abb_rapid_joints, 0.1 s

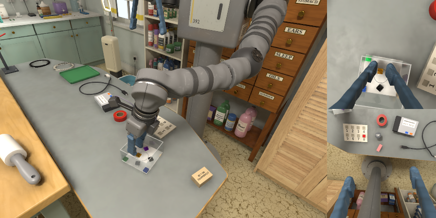R joints 101 36 -75 118 -119 132 -148, 400 -115 332, 0 0 -100, 8 -100 0, 124. L joints 66 7 -54 45 94 -103 -23, 691 56 42, 2 -26 -97, -100 -10 0, 20. Camera 977 344 495, -67 -44 -60, -56 83 3
T_ROB_R: MoveAbsJ [101.4,35.8,-74.6,117.8,-119.4,132.3,-147.5], vmax, fine, tool0;
T_ROB_R: g_MoveTo 124.0;
T_ROB_L: MoveAbsJ [65.6,6.8,-53.5,45.1,94.3,-103.1,-23.3], vmax, fine, tool0;
T_ROB_L: g_MoveTo 19.7;

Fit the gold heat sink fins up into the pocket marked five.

T_ROB_L: MoveAbsJ [64.4,6.3,-53.7,43.5,92.4,-100.4,-25.2], vmax, fine, tool0;
